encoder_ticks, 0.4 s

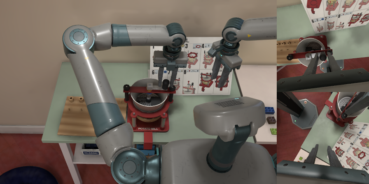R joints 140 22 -127 111 -50 66 129, 512 -102 269, 0 0 -100, 90 43 0, 40. L joints 118 30 -102 113 112 -85 81, 517 111 236, 0 4 -100, 4 -100 -4, 39. Torso joints 613. Base. Camera -299 214 1131, 65 1 -76, 3 -100 1
3636,2302,605,3313,1484,2801,3519,40,3385,2388,890,3329,3323,1075,2973,39,613,0,0,2048

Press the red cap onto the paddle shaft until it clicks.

3636,2302,604,3314,1484,2801,3519,40,3393,2388,897,3321,3335,1066,2968,44,614,0,0,2048
